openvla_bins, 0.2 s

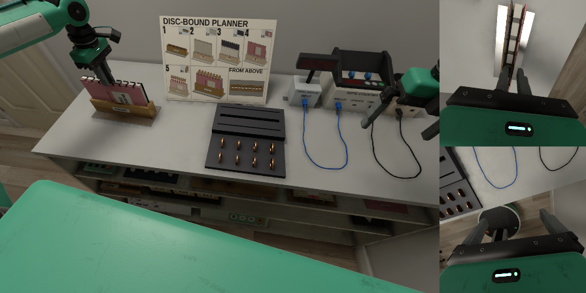R 378 -40 413, 0 58 82, 96 22 -16, 110. L -375 -223 648, -1 57 82, -20 80 -56, 18. Base. Camera 1327, 0 -57 -82

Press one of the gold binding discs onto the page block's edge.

128 128 128 128 128 128 255 129 124 123 128 128 127 41 128 128 128
